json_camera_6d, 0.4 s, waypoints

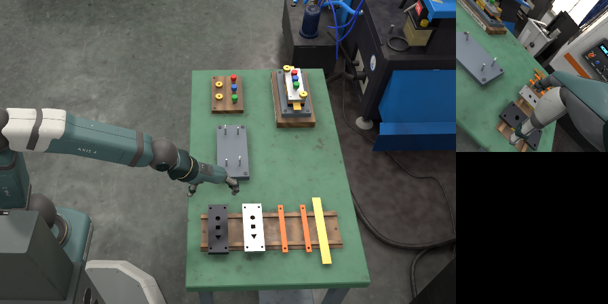R -44 105 1218, -1 60 80, 99 -11 9, 96, tips 15 -12 123, 21 106 124, 4 106 125. Base. Camera 1171, 1 -60 -80
{"arm": {"position": [-0.044, 0.105, 1.218], "rotation": [-0.141, -0.793, 0.592, 0.990, -0.110, 0.089], "gripper": 0.096, "thumb": [0.015, -0.012, 0.123], "index": [0.021, 0.106, 0.124], "middle": [0.004, 0.106, 0.125]}, "base": [0.000, 0.000, 0.000]}

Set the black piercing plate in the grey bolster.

{"arm": {"position": [-0.040, 0.148, 1.189], "rotation": [-0.038, -0.795, 0.605, 0.999, -0.026, 0.029], "gripper": 0.096, "thumb": [0.015, -0.012, 0.123], "index": [0.021, 0.106, 0.124], "middle": [0.004, 0.106, 0.125]}, "base": [0.000, 0.000, 0.000]}
